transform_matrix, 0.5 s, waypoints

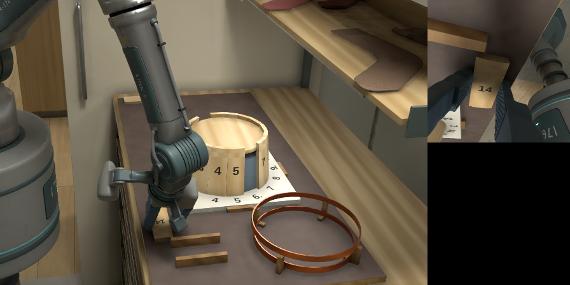R 383 -181 35, -16 46 -87, -99 -7 15, 37. Base. Camera 332 -1103 701, 16 87 -46, 99 -16 5
matrix: -0.010 -0.987 -0.162 0.383 -0.883 -0.067 0.464 -0.181 -0.469 0.148 -0.871 0.035; gripper: 0.037
base: 0.000 0.000 0.000

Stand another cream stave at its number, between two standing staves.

matrix: 0.130 -0.987 -0.095 0.391 -0.989 -0.123 -0.080 -0.065 0.067 0.105 -0.992 0.138; gripper: 0.027
